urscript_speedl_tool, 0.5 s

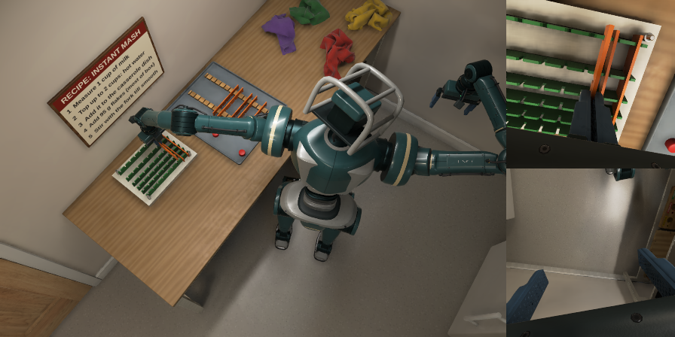R 672 1218 769, 0 100 0, -96 0 27, 110. L -456 1476 779, 0 100 0, 65 0 76, 3. Base. Camera 2379, -3 91 40, 100 3 0

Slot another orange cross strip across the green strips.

speedl(in_tool([0.000, 0.000, 0.000, 0.00, 0.00, 0.00]), a=5) # right
rq_move(0) # right
speedl(in_tool([-0.002, -0.017, 0.016, -0.02, 0.00, -0.07]), a=5) # left
rq_move(255) # left
set_base([0.000, 0.000, 0.000])
